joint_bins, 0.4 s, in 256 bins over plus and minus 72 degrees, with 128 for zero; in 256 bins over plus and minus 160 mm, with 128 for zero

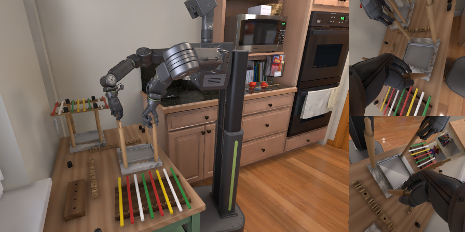R joints 93 5 -119 58 127 -63 -79, 558 -6 234, 17 -31 -94, -47 81 -35, 15, tips 12 23 105, 21 50 105, 5 51 105, -8 34 49, -18 34 44. L joints 101 51 -126 133 57 -59 68, 367 158 234, -31 14 -94, -86 38 34, 15, tips 12 -26 104, 20 -53 106, 4 -53 106, -8 -34 48, -18 -34 43. Torso joints 840. Base. Camera 416 1066 614, -16 -92 -35, -98 17 -2

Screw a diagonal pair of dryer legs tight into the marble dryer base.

132 135 127 146 98 148 235 1 128 128 128 128 128 128 128 128 128 128 128 128 128 128 128 127 128 131 120 163 140 23 0 128 128 128 128 128 128 128 128 128 127 127 127 128 128 128 128 128 128 128
